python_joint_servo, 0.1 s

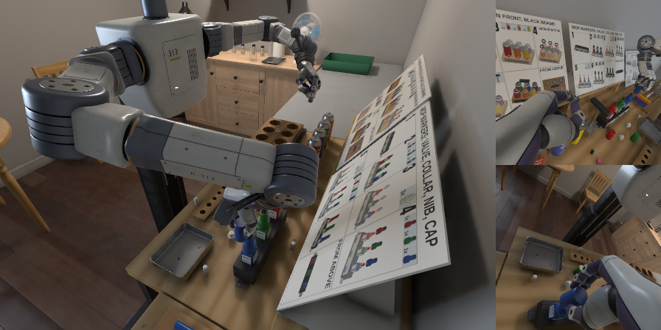R joints 98 47 -110 70 126 -104 -133, 513 -340 188, 0 -1 -100, -90 43 0, 21, tips 14 29 124, 24 64 125, 6 64 126, -10 43 56, -22 41 51. L joints 90 76 -94 121 121 -33 24, 456 154 284, -26 -72 -64, -94 34 0, 0, tips 33 -78 95, 28 -110 121, 5 -40 64, -9 -38 59, -22 -37 55. Torso joints 779. Base. Camera 684 -635 601, -37 71 -60, 89 46 -1
right.servo_j([1.702, 0.827, -1.921, 1.219, 2.204, -1.821, -2.326])
right.gripper.move(0.021)
right.move_thumb(0.014, 0.029, 0.124)
right.move_index(0.024, 0.064, 0.125)
right.move_middle(0.006, 0.064, 0.126)
right.move_ring(-0.010, 0.043, 0.056)
right.move_little(-0.022, 0.041, 0.051)
left.servo_j([1.575, 1.327, -1.648, 2.110, 2.114, -0.581, 0.412])
left.gripper.move(0.000)
left.move_thumb(0.033, -0.078, 0.095)
left.move_index(0.028, -0.110, 0.121)
left.move_middle(0.005, -0.040, 0.064)
left.move_ring(-0.009, -0.038, 0.059)
left.move_little(-0.022, -0.037, 0.055)
torso.move(0.779)
base.move(0.000, 0.000, 0.000)

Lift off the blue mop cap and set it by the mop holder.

right.servo_j([1.673, 0.971, -1.946, 1.259, 2.302, -1.609, -2.067])
right.gripper.move(0.006)
right.move_thumb(0.014, 0.045, 0.119)
right.move_index(0.023, 0.056, 0.123)
right.move_middle(0.006, 0.055, 0.122)
right.move_little(-0.021, 0.041, 0.051)
left.servo_j([1.575, 1.328, -1.647, 2.111, 2.114, -0.582, 0.412])
left.move_index(0.028, -0.111, 0.121)
left.move_middle(0.005, -0.041, 0.064)
left.move_ring(-0.010, -0.038, 0.058)
left.move_little(-0.022, -0.037, 0.054)
